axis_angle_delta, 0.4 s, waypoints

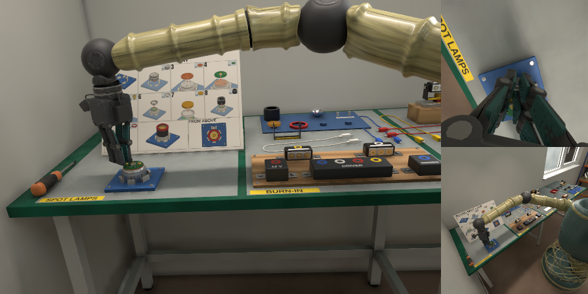R 859 259 66, -1 1 -100, 29 -96 -1, 7. Base. Camera 62 479 367, 79 -51 -35, -56 -82 -7

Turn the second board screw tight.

position: -0.3 0.7 0.0; rotation: 0.00 0.00 1.00 18.3; gripper: 1.4
base: 0.0 0.0 0.0
